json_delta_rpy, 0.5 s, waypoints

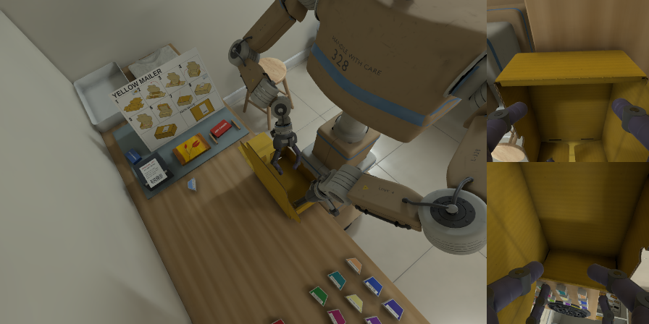R 317 -8 115, 27 53 -80, -96 17 -21, 43, tips 0 -33 145, 0 27 144. L 327 109 104, -1 -31 -95, 100 -4 0, 85, tips 0 53 145, 0 -49 146. Base. Camera 615 285 950, -19 -44 -88, -81 57 -11

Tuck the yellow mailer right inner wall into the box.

{"right": {"position": {"x": -7.9, "y": -74.9, "z": 19.3}, "rotation": {"roll": -7.6, "pitch": -15.0, "yaw": -7.9}, "grip": 0.49, "thumb": {"thumb_x": 0.0, "thumb_y": -6.5, "thumb_z": 1.7}, "index": {"index_x": 0.0, "index_y": 11.6, "index_z": 2.2}}, "left": {"position": {"x": -1.3, "y": -48.5, "z": -4.6}, "rotation": {"roll": -3.3, "pitch": 0.4, "yaw": 0.0}, "grip": 0.64, "thumb": {"thumb_x": 0.0, "thumb_y": -3.7, "thumb_z": 0.6}, "index": {"index_x": 0.0, "index_y": 0.8, "index_z": 0.1}}, "base": {"forward": 0.1, "left": -0.1, "turn_left": 0.0}}
